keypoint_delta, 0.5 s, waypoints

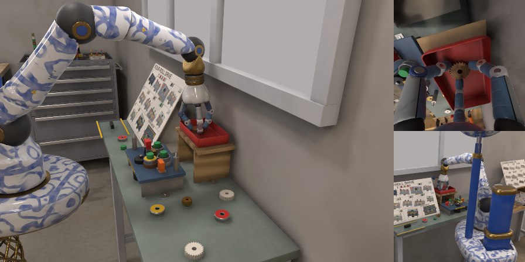R 12 362 944, 9 100 3, 92 -7 -37, 39, tips 0 -26 146, 24 15 147, -24 14 147. Base. Camera 502, 1 37 93, 100 -2 0

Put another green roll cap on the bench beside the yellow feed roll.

R493469496505500507512496502t500498501i500499500m501500500 B500500500
